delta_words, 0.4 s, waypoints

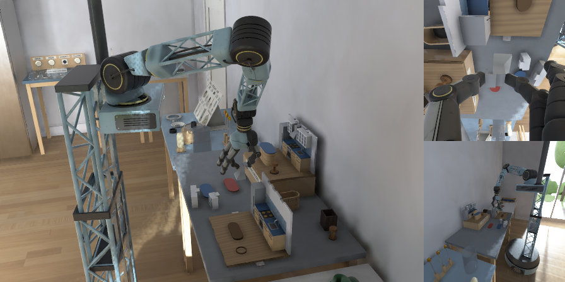R 108 808 1602, -1 99 17, -98 2 -17, 30, tips 0 -26 175, 30 96 176, 0 27 177, -30 101 174. Base. Camera 1046, -1 40 92, 100 3 0

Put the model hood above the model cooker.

R right 75 near 150 tipnear 1 ccw 1 close 15t500509497i500500500m500485495r500500500 B500500500
